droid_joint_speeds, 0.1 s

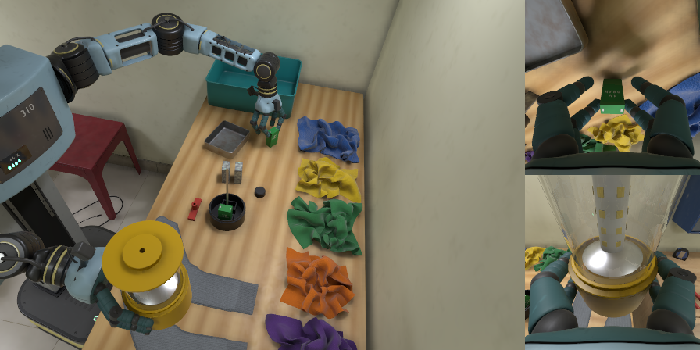R joints 61 64 -53 128 29 -53 147, 584 -179 277, 93 25 -26, 26 -97 0, 97, tips 19 -56 131, 19 58 131, -19 57 132, -19 -56 131. L joints 100 67 -111 65 104 -73 -119, 537 510 62, 15 -7 -99, 41 91 0, 49, tips 19 32 131, 19 -33 131, -19 -23 130, -19 23 130. Torso joints 621. Base. Camera 796 -346 847, -19 63 -75, 92 38 8

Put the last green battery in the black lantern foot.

[-0.02, 0.00, -0.01, 0.00, -0.02, 0.01, 0.01, 0.26, 0.000, 0.000, 0.000, 0.000, 0.000, 0.000, 0.000, 0.000, 0.000, 0.000, 0.000, 0.000, 0.20, -0.10, -0.01, 0.29, 0.00, -0.16, -0.08, 0.56, 0.000, 0.000, 0.000, 0.000, 0.000, 0.000, 0.000, 0.000, 0.000, 0.000, 0.000, 0.000, 0.007, 0.000, 0.000, 0.00]
